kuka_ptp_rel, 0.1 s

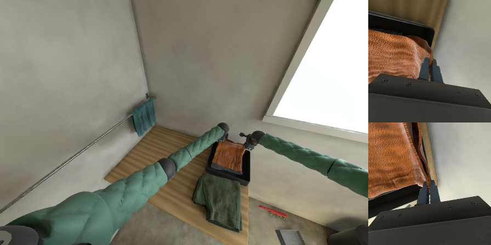R joints 57 50 -79 85 55 -50 -35, 900 -379 936, 44 7 -89, 88 -21 42, 5. L joints 46 -5 -49 58 21 -70 120, 944 -201 936, 39 -17 -90, 88 -22 42, 6. Torso joints 932. Base. Head 9 37. Camera 154 6 1704, 78 12 -61, 15 -99 -1

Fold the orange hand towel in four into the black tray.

R: PTP_REL {A1 -0.23, A2 0.27, A3 0.04, A4 0.76, A5 -0.93, A6 -0.16, A7 1.00}
R: GRIP(0.0)
L: PTP_REL {A1 -0.50, A2 0.37, A3 -0.02, A4 1.10, A5 -0.26, A6 -0.16, A7 0.32}
L: GRIP(5.0)
